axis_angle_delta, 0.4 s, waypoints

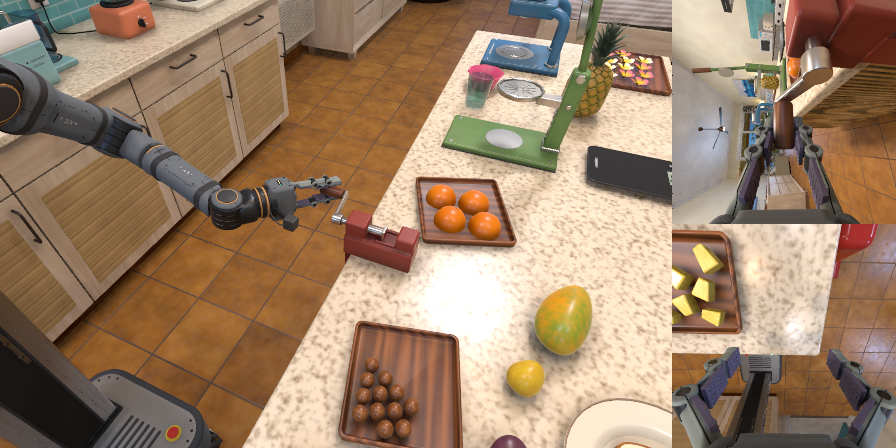R 641 -214 105, 0 0 -100, 0 -100 0, 106. L 486 554 82, 64 76 -13, -1 -17 -99, 23. Camera 781 -65 651, -30 65 -70, 91 41 -1

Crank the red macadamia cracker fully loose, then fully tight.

right position: -0.1 -0.2 0.0; rotation: 0.74 -0.65 -0.18 0.2
left position: 0.0 -8.0 4.0; rotation: -0.19 -0.80 -0.57 0.3; gripper: 2.0
